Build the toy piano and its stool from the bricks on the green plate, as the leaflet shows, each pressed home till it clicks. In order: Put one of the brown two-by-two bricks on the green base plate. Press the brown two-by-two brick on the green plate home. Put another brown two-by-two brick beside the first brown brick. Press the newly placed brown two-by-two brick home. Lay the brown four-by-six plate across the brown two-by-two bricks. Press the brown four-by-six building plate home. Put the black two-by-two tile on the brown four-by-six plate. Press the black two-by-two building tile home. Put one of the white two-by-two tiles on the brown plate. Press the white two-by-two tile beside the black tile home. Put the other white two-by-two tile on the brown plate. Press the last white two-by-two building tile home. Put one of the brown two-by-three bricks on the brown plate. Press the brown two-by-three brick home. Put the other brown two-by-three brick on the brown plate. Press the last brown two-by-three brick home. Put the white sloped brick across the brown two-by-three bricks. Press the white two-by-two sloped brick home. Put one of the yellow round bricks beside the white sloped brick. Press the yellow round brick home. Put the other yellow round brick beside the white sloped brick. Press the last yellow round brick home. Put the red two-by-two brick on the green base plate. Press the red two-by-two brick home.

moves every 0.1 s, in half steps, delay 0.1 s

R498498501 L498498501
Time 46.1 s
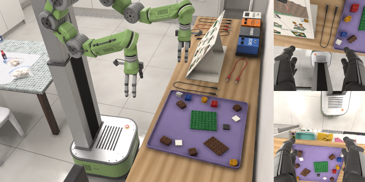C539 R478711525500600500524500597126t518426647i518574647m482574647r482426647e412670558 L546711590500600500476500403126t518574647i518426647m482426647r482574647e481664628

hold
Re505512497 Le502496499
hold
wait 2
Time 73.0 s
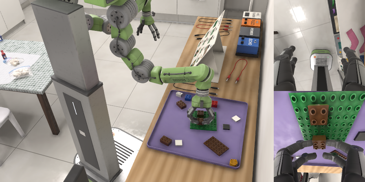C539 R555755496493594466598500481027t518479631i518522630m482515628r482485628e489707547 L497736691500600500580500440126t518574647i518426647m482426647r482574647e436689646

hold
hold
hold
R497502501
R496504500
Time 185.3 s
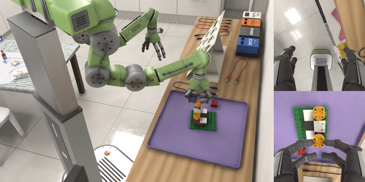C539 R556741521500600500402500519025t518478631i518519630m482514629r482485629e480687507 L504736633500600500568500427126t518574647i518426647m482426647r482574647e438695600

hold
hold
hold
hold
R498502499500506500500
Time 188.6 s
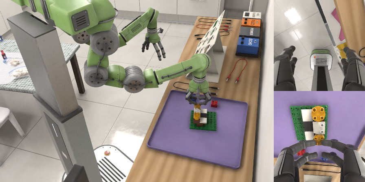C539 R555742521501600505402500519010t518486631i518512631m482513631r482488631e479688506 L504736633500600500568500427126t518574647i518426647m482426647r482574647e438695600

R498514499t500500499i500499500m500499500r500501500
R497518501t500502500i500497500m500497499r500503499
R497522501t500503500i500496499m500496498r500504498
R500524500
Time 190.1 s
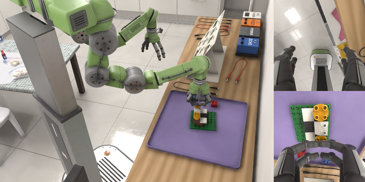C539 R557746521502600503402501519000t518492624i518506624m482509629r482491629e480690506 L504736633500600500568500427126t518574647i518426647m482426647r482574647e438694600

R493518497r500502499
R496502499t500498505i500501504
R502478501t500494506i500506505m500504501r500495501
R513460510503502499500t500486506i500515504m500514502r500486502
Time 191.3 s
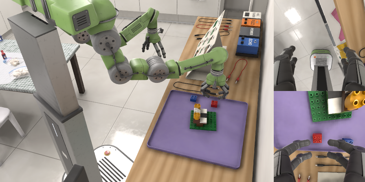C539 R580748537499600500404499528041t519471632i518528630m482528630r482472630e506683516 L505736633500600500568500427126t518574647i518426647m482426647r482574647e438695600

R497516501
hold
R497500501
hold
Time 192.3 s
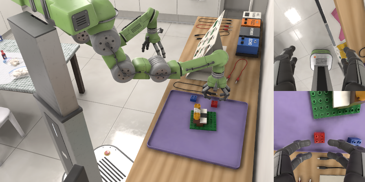C539 R581752538500600500404500529040t519472631i518528630m482528630r482472630e507684517 L504736633500600500568500427126t518574647i518426647m482426647r482574647e438695600

R496518499
R496526499
R498530499t500503500i500497500m500497500r500503500
R497528501t500509500i500492500m500492500r500508500
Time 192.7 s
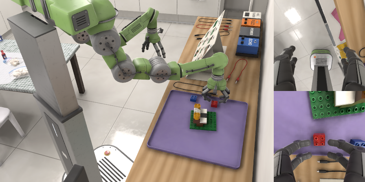C539 R581757538500600500404500529040t519472631i518528630m482528630r482472630e507685517 L504736633500600500568500427126t518574647i518426647m482426647r482574647e438695600

R497520501t500507500i500494500m500494500r500506500
Rt500501499i500497499m500497499r500503499
R496502499t500501498i500495498m500496498r500504498
hold
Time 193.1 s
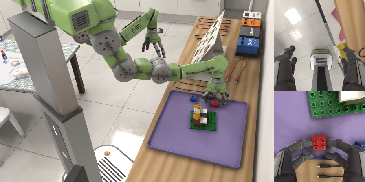C539 R581761538500600500404500529029t519477631i518523630m482522630r482478630e508686517 L504736633500600500568500427126t518574647i518426647m482426647r482574647e438695600

Rt500504498m500496498r500504498
Rt500504499i500495499m500496499r500504499
hold
Rt500504500i500494499
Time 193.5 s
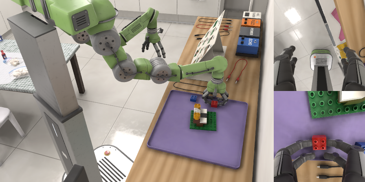C539 R581761538500600500404500529027t519479630i518522630m482518628r482482628e508686517 L504736633500600500568500427126t518574647i518426647m482426647r482574647e438695600

R496492500t500504499i500493498m500498500r500502500
R496486500
R498470499
R497454497502504501500
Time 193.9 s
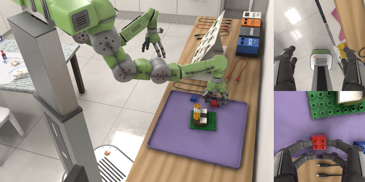C539 R581759538500600500404500529027t519479630i518522630m482515628r482485628e507686517 L504736633500600500568500427126t518574647i518426647m482426647r482574647e438695600

R495446479502526501500
R492450460500548500500
R491466445500564500500
R489482440500572500500e490504477
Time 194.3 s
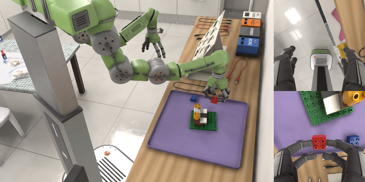C539 R581749532501600500414500551027t519479630i518522630m482515628r482485628e505685515 L504736633500600500568500427126t518574647i518426647m482426647r482574647e438695600

R490490438499576502500e490504477
R492492439499576502500e492508477
R489496440500574500500e492510477
R489494440500574500500
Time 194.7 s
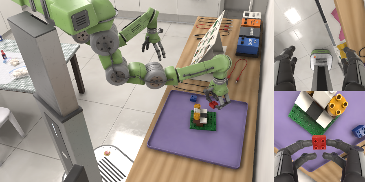C539 R579747519500600501455500589027t519479630i518522630m482515628r482485628e502687509 L504736633500600500568500427126t518574647i518426647m482426647r482574647e438694600

R489492440500574500500
R490492443500570500500
R491494456499556502500
R494496470499538502500
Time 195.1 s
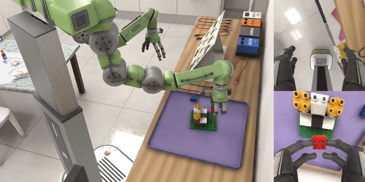C539 R577746506500600501507499600027t519479630i518522630m482515628r482485628e500689504 L504736633500600500568500427126t518574647i518426647m482426647r482574647e438694600

R497498486498518499500
hold
hold
hold
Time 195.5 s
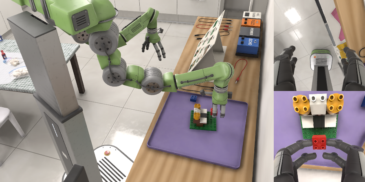C539 R577746504500600500520500598027t519479630i518522630m482515628r482485628e500690503 L504736633500600500568500427126t518574647i518426647m482426647r482574647e438694600

hold
R498508499
R498522499
R497534501
R497540501
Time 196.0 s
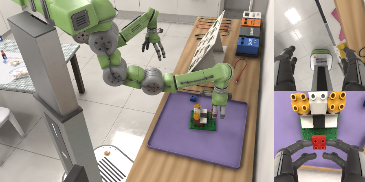C539 R577749504500600500519500598027t519479630i518522630m482515628r482485628e500690503 L504736633500600500568500427126t518574647i518426647m482426647r482574647e438694600

R497536501
R496526499
R496512499
hold
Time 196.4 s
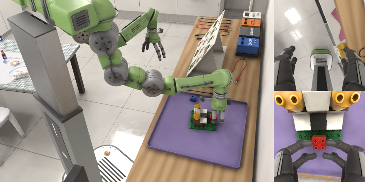C539 R577757504500600500519500598027t519479630i518522630m482515628r482485628e499693503 L504736633500600500568500427126t518574647i518426647m482426647r482574647e438694600

R497498501
hold
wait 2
R497500501
R497502501
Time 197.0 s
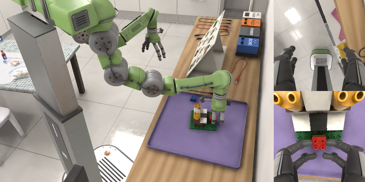C539 R577757504500600500519500598027t519479630i518522630m482515628r482485628e499693503 L504736633500600500568500427126t518574647i518426647m482426647r482574647e438694600

R497504501
R498502499
R498502499
hold
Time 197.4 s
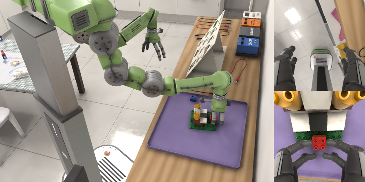C539 R577758504500600500519500598027t519479630i518522630m482515628r482485628e499693503 L504736633500600500568500427126t518574647i518426647m482426647r482574647e438694600

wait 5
Rt500502500i500496499
Rt500499500i500499500
R496498500i500501500m500501500r500499500
R496494500t500498500i500502500m500502500r500498500
R498486499501500498500t500498500i500503500m500503500r500497500
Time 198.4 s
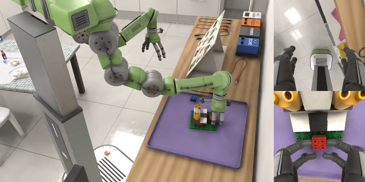C539 R577758504500600500519500598029t519477630i518523630m482515628r482485628e499693503 L504736633500600500568500427126t518574647i518426647m482426647r482574647e438694600

R498474499500500494500t500497500i500503500m500504500r500496500
R498468499498498493500t500495500i500505500m500509501r500491501
R497472501498498495500t500506500i500497500m500500503r500500503
R497484501500500496500t500509500i500490500m500496502r500504502
